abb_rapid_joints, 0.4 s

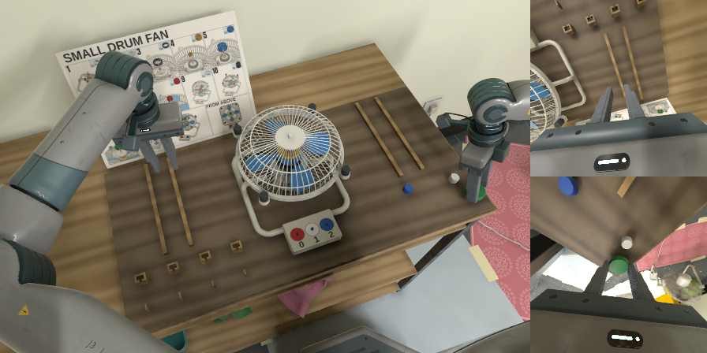R joints 93 60 -105 124 -85 95 34, 410 -354 36, -30 -17 -94, 51 -86 0, 45. L joints 95 47 -88 91 93 -95 -146, 654 323 150, 1 0 -100, 16 99 0, 28. Torso joints 631. Base. Camera 150 250 849, 49 -15 -86, -33 -94 -2
T_ROB_R: MoveAbsJ [92.9,60.0,-105.1,124.3,-84.9,95.1,33.7], vmax, fine, tool0;
T_ROB_R: g_MoveTo 44.6;
T_ROB_L: MoveAbsJ [95.4,47.2,-88.4,90.7,93.4,-95.1,-145.7], vmax, fine, tool0;
T_ROB_L: g_MoveTo 27.6;
Set_torso [630.9];
Set_base [0.0,0.0,0.0];

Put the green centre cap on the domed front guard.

T_ROB_R: MoveAbsJ [98.5,48.9,-101.3,119.0,-74.9,98.4,39.2], vmax, fine, tool0;
T_ROB_R: g_MoveTo 34.7;
T_ROB_L: MoveAbsJ [95.2,47.7,-88.6,90.9,93.2,-94.8,-146.1], vmax, fine, tool0;
Set_torso [634.4];
Set_base [0.0,-0.1,0.0];
